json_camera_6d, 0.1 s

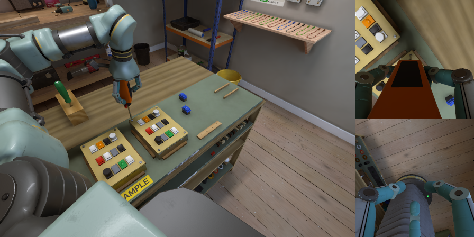R 518 254 358, 0 70 72, -14 71 -69, 38, tips 0 -27 146, 23 14 146, -23 13 147. L -185 -87 622, -12 66 74, -54 -67 51, 33, tips 0 20 142, 24 -26 144, -11 15 135. Base. Head 36 46. Camera 582, 0 -70 -72
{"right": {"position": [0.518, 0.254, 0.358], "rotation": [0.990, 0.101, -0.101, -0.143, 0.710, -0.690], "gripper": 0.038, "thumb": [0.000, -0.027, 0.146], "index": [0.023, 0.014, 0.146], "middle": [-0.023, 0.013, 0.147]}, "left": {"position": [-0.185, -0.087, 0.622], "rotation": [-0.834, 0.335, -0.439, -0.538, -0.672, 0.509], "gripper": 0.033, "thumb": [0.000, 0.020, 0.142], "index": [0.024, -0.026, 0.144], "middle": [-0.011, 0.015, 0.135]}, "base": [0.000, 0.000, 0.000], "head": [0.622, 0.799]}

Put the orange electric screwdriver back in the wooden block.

{"right": {"position": [0.517, 0.254, 0.358], "rotation": [0.990, 0.100, -0.102, -0.143, 0.710, -0.690], "gripper": 0.038, "thumb": [0.000, -0.027, 0.146], "index": [0.024, 0.014, 0.146], "middle": [-0.023, 0.013, 0.146]}, "left": {"position": [-0.185, -0.091, 0.620], "rotation": [-0.833, 0.347, -0.432, -0.544, -0.663, 0.515], "gripper": 0.018, "thumb": [0.000, 0.008, 0.136], "index": [-0.007, 0.004, 0.125], "middle": [0.006, 0.003, 0.129]}, "base": [0.000, 0.000, 0.000], "head": [0.621, 0.799]}
